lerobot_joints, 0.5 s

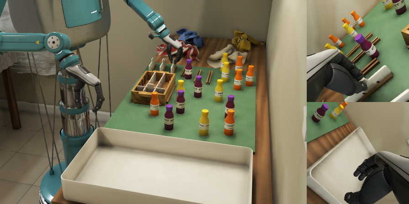R joints 14 47 -29 105 26 -58 11, 463 -327 1001, 9 -24 -97, 94 35 0, 42, tips 15 18 124, 21 75 126, 4 75 126. L joints -33 44 1 100 8 -35 52, 270 463 875, 0 0 -100, -92 -39 0, 2, tips 15 -37 125, 21 -53 126, 4 -53 126. Torso joints 509. Base. Camera 1270 -1045 1560, -53 71 -46, 80 60 0
{"right_j1.pos": 14.3, "right_j2.pos": 47.0, "right_j3.pos": -28.7, "right_j4.pos": 104.7, "right_j5.pos": 25.8, "right_j6.pos": -57.7, "right_j7.pos": 10.9, "right_grip.pos": 44, "right_thumb_x.pos": 15.3, "right_thumb_y.pos": 18.3, "right_thumb_z.pos": 124.5, "right_index_x.pos": 21.1, "right_index_y.pos": 74.9, "right_index_z.pos": 125.7, "right_middle_x.pos": 4.2, "right_middle_y.pos": 75.5, "right_middle_z.pos": 125.6, "left_j1.pos": -33.3, "left_j2.pos": 43.5, "left_j3.pos": 0.7, "left_j4.pos": 100.2, "left_j5.pos": 7.7, "left_j6.pos": -34.9, "left_j7.pos": 52.1, "left_grip.pos": 2, "left_thumb_x.pos": 15.0, "left_thumb_y.pos": -36.7, "left_thumb_z.pos": 125.3, "left_index_x.pos": 21.5, "left_index_y.pos": -53.3, "left_index_z.pos": 125.9, "left_middle_x.pos": 4.2, "left_middle_y.pos": -53.3, "left_middle_z.pos": 126.0, "t1.pos": 508.5, "forward.pos": 0.0, "left.pos": 0.0, "turn_left.pos": 0.0}

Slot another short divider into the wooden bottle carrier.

{"right_j1.pos": 14.3, "right_j2.pos": 47.0, "right_j3.pos": -28.7, "right_j4.pos": 104.7, "right_j5.pos": 25.8, "right_j6.pos": -57.7, "right_j7.pos": 10.9, "right_grip.pos": 44, "right_thumb_x.pos": 15.4, "right_thumb_y.pos": 18.0, "right_thumb_z.pos": 124.5, "right_index_x.pos": 21.0, "right_index_y.pos": 75.1, "right_index_z.pos": 125.9, "right_middle_x.pos": 4.2, "right_middle_y.pos": 75.7, "right_middle_z.pos": 125.6, "left_j1.pos": -37.0, "left_j2.pos": 47.1, "left_j3.pos": 3.2, "left_j4.pos": 106.1, "left_j5.pos": 10.4, "left_j6.pos": -37.0, "left_j7.pos": 52.1, "left_grip.pos": 0, "left_thumb_x.pos": 17.0, "left_thumb_y.pos": -54.6, "left_thumb_z.pos": 117.9, "left_index_x.pos": 20.2, "left_index_y.pos": -41.7, "left_index_z.pos": 120.4, "left_middle_x.pos": 5.0, "left_middle_y.pos": -45.9, "left_middle_z.pos": 121.7, "t1.pos": 508.6, "forward.pos": -0.1, "left.pos": 0.1, "turn_left.pos": 0.0}
